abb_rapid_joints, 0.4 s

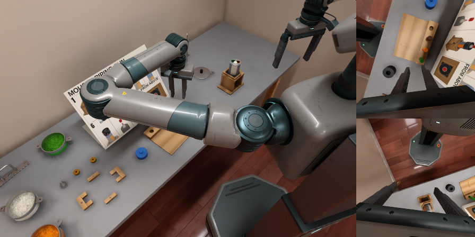R joints 107 31 -71 134 -60 99 -72, 361 -109 298, 0 0 -100, 0 100 0, 128. L joints 103 65 -100 127 95 -88 32, 470 333 140, 0 0 -100, 50 86 0, 40. Torso joints 691. Base. Camera -221 516 888, 59 -15 -79, -29 -96 -3
T_ROB_R: MoveAbsJ [107.1,30.8,-70.5,134.1,-59.5,98.9,-71.7], vmax, fine, tool0;
T_ROB_R: g_MoveTo 128.0;
T_ROB_L: MoveAbsJ [102.9,64.9,-99.7,127.4,95.1,-88.0,31.7], vmax, fine, tool0;
T_ROB_L: g_MoveTo 40.1;
Set_torso [690.8];
Set_base [0.0,0.0,0.0];

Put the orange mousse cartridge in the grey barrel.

T_ROB_R: MoveAbsJ [106.9,30.9,-70.6,134.1,-59.7,99.0,-71.9], vmax, fine, tool0;
T_ROB_L: MoveAbsJ [101.1,74.8,-103.1,126.8,90.7,-86.6,17.7], vmax, fine, tool0;
Set_torso [691.7];
Set_base [-0.2,0.1,0.0];
